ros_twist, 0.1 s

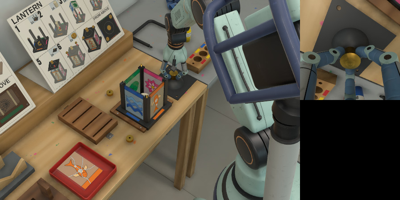R 321 -394 48, 0 0 -100, 96 -30 0, 23, tips 0 -19 147, 17 10 146, -17 10 147. Base. Camera 59 656 1099, 22 -63 -74, -94 -33 0

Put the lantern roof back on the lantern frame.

twist: {linear: {x: -0.002, y: -0.001, z: 0.036}, angular: {x: 0.00, y: 0.00, z: 0.00}}
gripper: {position: 0.008}
thumb: {thumb_x: 0.000, thumb_y: 0.000, thumb_z: 0.000}
index: {index_x: 0.000, index_y: 0.000, index_z: 0.000}
middle: {middle_x: 0.000, middle_y: 0.000, middle_z: 0.000}
cmd_vel: {linear: {x: 0.000, y: 0.000}, angular: {z: 0.00}}
